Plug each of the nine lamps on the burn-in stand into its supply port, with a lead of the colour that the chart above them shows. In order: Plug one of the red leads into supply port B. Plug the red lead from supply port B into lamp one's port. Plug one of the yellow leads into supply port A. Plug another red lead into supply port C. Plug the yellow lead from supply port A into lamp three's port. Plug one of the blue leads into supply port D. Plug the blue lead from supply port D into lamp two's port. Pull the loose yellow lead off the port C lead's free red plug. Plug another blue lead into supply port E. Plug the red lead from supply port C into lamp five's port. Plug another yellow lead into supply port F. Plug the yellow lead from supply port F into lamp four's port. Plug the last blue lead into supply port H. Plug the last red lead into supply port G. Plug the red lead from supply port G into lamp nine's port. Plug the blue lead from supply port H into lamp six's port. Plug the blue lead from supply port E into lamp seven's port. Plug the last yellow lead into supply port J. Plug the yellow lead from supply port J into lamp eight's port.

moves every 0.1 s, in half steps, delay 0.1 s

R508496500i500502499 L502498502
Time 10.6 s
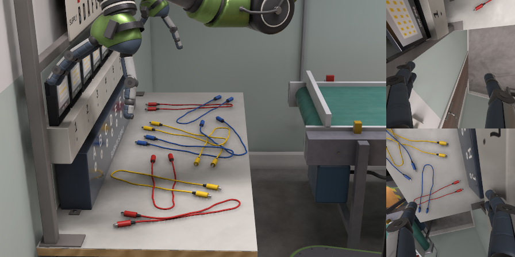C521 R468603695501600500403501526126t500425646i512573647m488574647e532517693 L452579495459588475589533470126t500575645i512426647m488426647e533551550

R506496501
hold
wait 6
R511500502t500501500i500501499m500499500 L507502503
R521524502498494500500t500509500i500492500m500491500e512528500 L524524510500496502500
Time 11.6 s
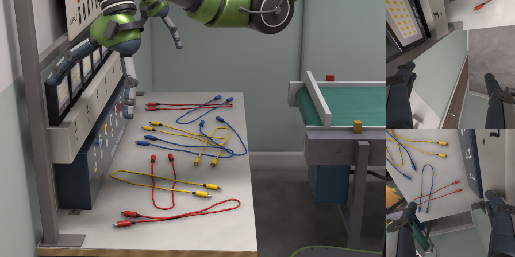C521 R468603695500600500403500526126t500425646i512572647m488574647e532517693 L452579495459588475589533470126t500575645i512426647m488426647e533551550

R533554504494486503500t500512500i500489500m500488500e522556500 L546550518500494502500
R548580505493476505500t500511500i500489500m500489500e539586501 L570578536501490504500
R552592506491468508500t500510499i500490499m500490499e551592499 L585592553503490506500
R554592506490458512500t500511499i500490499m500489499e562600496 L594594578504490509500
R552586506489452516500t500511500i500489500m500489500 L596588600506490511500
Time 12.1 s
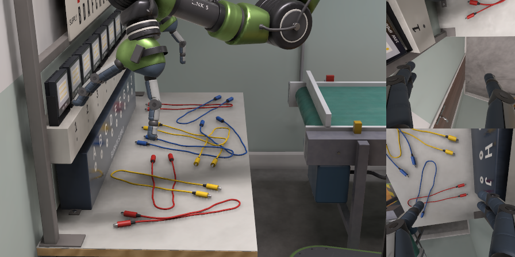C521 R473615695499600496401499514103t500439646i512559647m488559647e538530693 L461590500458587474590535474126t500575645i512426647m488426647e544560556

R550572507490446520500t500512500i500488499m500488499 L592572621507492515500
R550558505490442522500t500512495i500488495m500487494 L587556638508496519500
R552538504492436524500t500512491i500488490m500488490 L584534651510500521500
R556522504495432525500t500513485i500487486m500487486 L581516660512502522500
R562506503501430526500t500512488i500489489m500489489 L578500664517506523500
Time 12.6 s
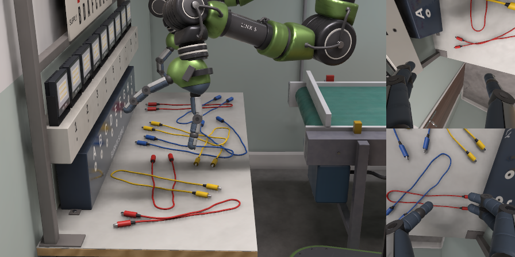C521 R484631696487598484406483469060t500460639i512538639m488537639e557552691 L482606530448582476585549481126t500575645i512426647m488426647e572573572

R567494502502430524500t500511493i500489494m500489494 L578488664519508523500
R576484502506432521500t500510498i500490498m500490498 L579478660523510522500
R582474503509434517500t500506499i500494499m500495499 L580472654524512520500
R584468504513438514500t500506500i500494500m500495500 L580470642525514516500
R584462504514442512500t500502499i500498499m500498500 L579468628525514512500
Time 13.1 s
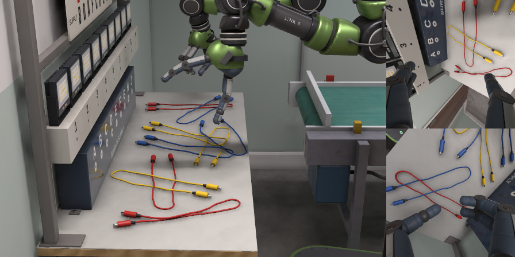C521 R500629697481596478438471427031t500475630i512523631m488523630e583568689 L498603565434574491575564484126t500575645i512426647m488426647e601575580

R578460506516448509500t500509496i500494498m500493498 L574470610524514508500
R571460507516454507500t500503499i500498499m500498499 L567472595522514506500
R554462506513464506500t500508497i500494498m500494498 L553476575519512505500
R540466507511472504500t500498502i500501501m500501501 L539480558515510503500
R521476504507484503500 L523488534
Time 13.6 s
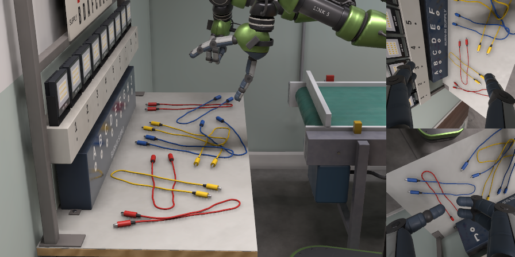C521 R515620699482597482469477408017t500484627i512517629m488517629e604574686 L512596588430571508570571488126t500575645i512426647m488426647e620571575

R511488502504492501500
hold
hold
L502498500
hold
hold
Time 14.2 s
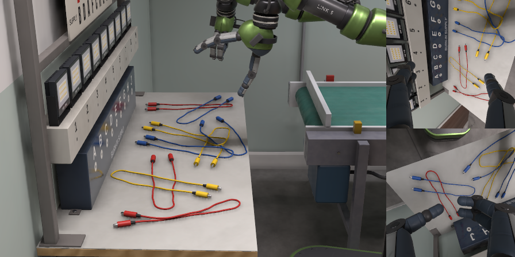C521 R517618699482597484475480405022t500480629i512519630m488519630e607575686 L514595591430570511569571489126t500575645i512426647m488426647e622570573

R504498499 L504498499
hold
L504498499
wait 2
B500502500
B500507502
B501515504
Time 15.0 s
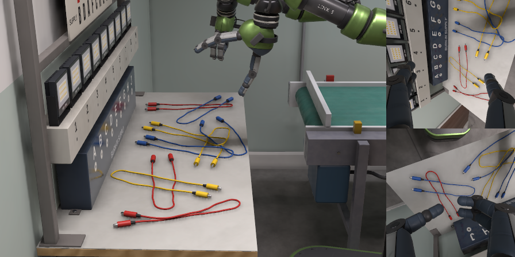C521 R517618699482597484475479406022t500480629i512519630m488519630e607575686 L514595591430570511569571489126t500575645i512426647m488426647e622570573

B501524506
B501532508
B501539510
B502545512
B502551513
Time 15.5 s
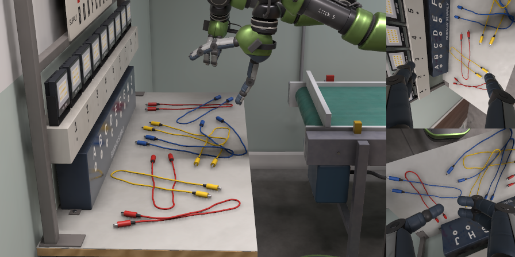C521 R511618683482597483477479405022t500480629i512519630m488519630e602575672 L511595575429570509569571490126t500575645i512426647m488426647e619570560

B502556514
B502560515
B502563517
B502566517
B502567517
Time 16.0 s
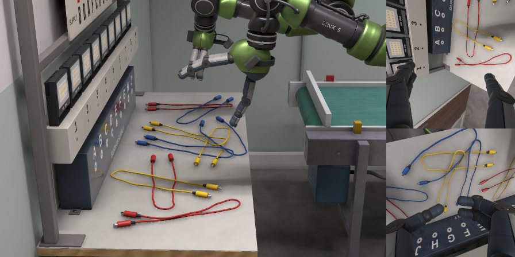C521 R499618647483597482482479404022t500480629i512519630m488519630e591575641 L505595539429570505570571494126t500575645i512426647m488426647e615570530

B502567517
B502566517
L502498502 B502564517
B502561516
B502558515
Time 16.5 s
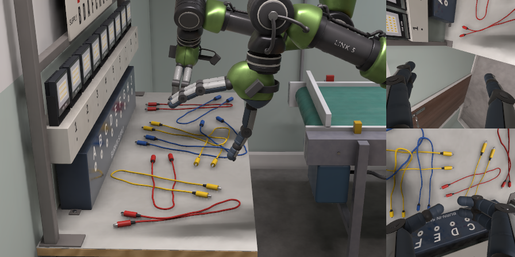C521 R489618603485597482489480403022t500480629i512520630m488519630e580575604 L502595496429570501570571499126t500575645i512426647m488426647e611570495

B502553514
B502547512
B502541510
B502535509
B501527507
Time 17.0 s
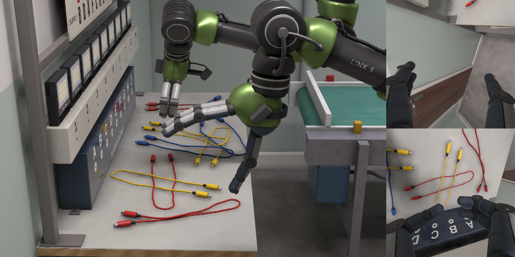C521 R482618568486597481494480402023t500480629i512520630m488519630e574575575 L500595461429570497570571503126t500575645i512426647m488426647e610570467

B501519505
B500510503
hold
hold
hold
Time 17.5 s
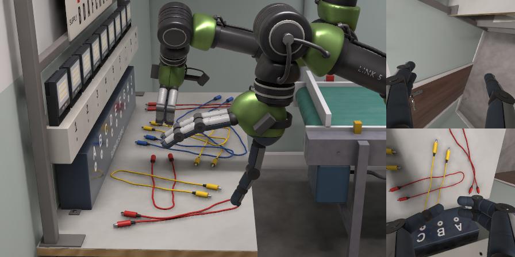C521 R480618559486597481495480402023t500480629i512520630m488519630e572575566 L501595453429570496570571504126t500575645i512426647m488426647e610570459

hold
hold
hold
hold
hold
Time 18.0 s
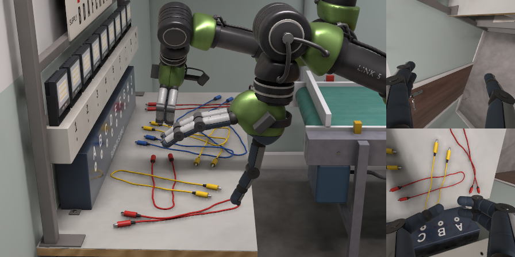C521 R480618560486597481495480402023t500480629i512520630m488519630e572575566 L500595453429570496570571504126t500575645i512426647m488426647e610570459

hold
R496508489502496500500
R486518470504494499500
R475532446506488499500
R466544427508484499500
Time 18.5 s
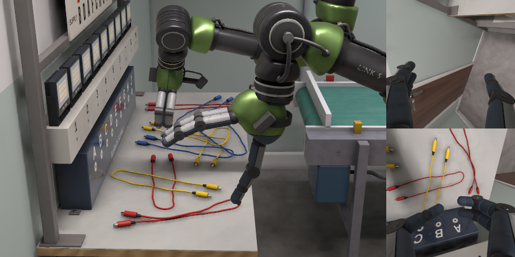C521 R479620557487597482497481402023t500480629i512520630m488519630e571575565 L501595453429570496570571504126t500575645i512426647m488426647e610570459

R457554410510480498500
R453562401511478496500
R450566396512476498500
R450566396512476498500
R453562401512476500500
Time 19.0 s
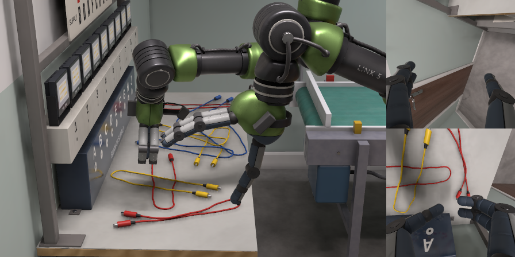C521 R469633537492599488512489401023t500480629i512520630m488519630e558572558 L500595453429570496570571504126t500575645i512426647m488426647e610570459

R458556408510480500500
R468544427508484500500
R478532447506488501500
R489516472
hold
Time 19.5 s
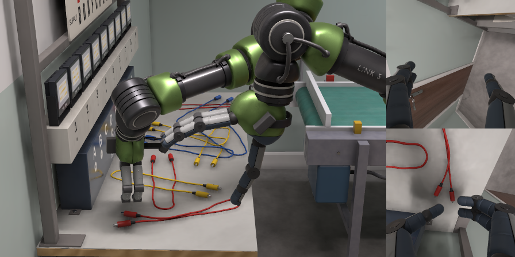C521 R461644520493600495525497403023t500480629i512520630m488519630e543564546 L500595453429570496570571504126t500575645i512426647m488426647e610570459

R500500498
hold
hold
R500520500
R500542498502498502500
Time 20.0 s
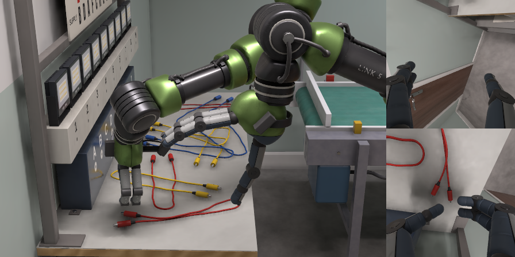C521 R461645519493600495526497403023t500480629i512520630m488519630e542563545 L501595453429570496570571504126t500575645i512426647m488426647e610570459

R500556498504498501500
R500558498506498501500
R500546500504500501500
R502534500
R502526502
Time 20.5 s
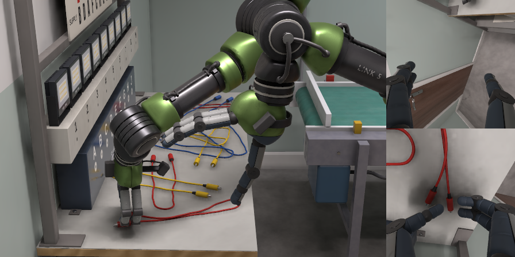C521 R460656518493600498526500404023t500480629i512520630m488519630e535557540 L500595453429570496570571504126t500575645i512426647m488426647e610570459

R502522502
R502514502
hold
hold
hold
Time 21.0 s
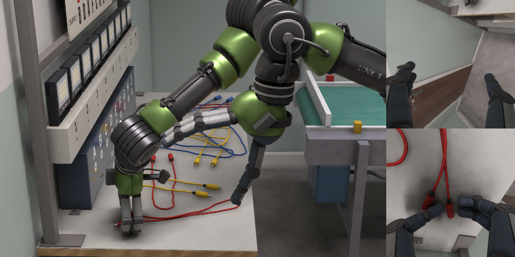C521 R460660519492600498526500404023t500480629i512520630m488519630e530552537 L501595453429570496570571504126t500575645i512426647m488426647e610570459

hold
R502504502t500505500i500495500m500495500
R502508502
Ri500495500
R506508499t500504501i500495500m500495500e475472486
R506508499i500495500m500495500e484482491
Rt500504501
